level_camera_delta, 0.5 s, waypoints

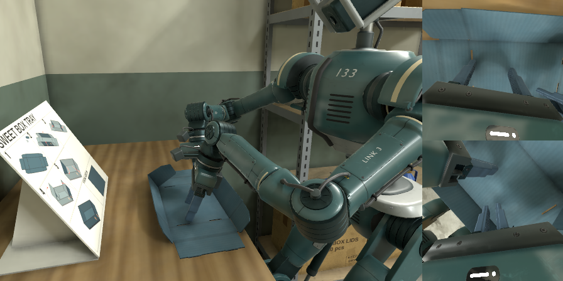R -25 374 821, 7 93 -37, -95 17 25, 15. L -53 389 705, -36 93 0, -7 -2 100, 72. Base. Camera 410, 0 29 96, 100 0 0

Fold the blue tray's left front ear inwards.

R459513488497466513550 L570429467520495487453 B500500500
